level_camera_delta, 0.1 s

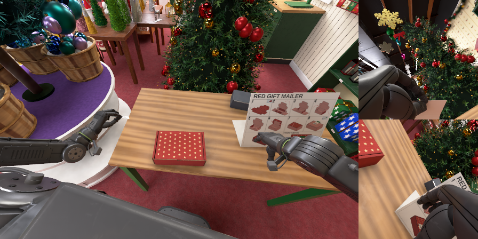R 315 466 221, 20 98 1, -15 2 99, 79, tips 13 -6 104, 18 85 105, 3 85 105, -11 85 102, -23 85 87. L -264 452 371, 50 57 65, -11 79 -60, 0, tips 12 -36 103, 19 -42 104, 4 -44 104, -9 -37 47, -18 -35 42. Base. Head 15 52. Camera 683, 0 78 62, 100 0 0

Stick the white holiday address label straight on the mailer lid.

R479511521503496504491t499505500i500496500m500495500r500496500l500496502 L528510497500502494500t506477488i496515492m501513492r500501500l500500500 B500500500
